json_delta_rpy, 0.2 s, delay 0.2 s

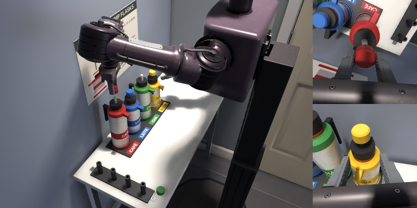R 423 -232 224, 84 24 -49, 28 -96 0, 50. L 482 132 363, 0 0 -100, -31 95 0, 34. Base. Camera -117 863 1111, 35 -65 -67, -88 -47 0

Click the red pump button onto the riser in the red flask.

{"left": {"position": {"x": -0.3, "y": 0.3, "z": -9.5}, "grip": 0.23}}
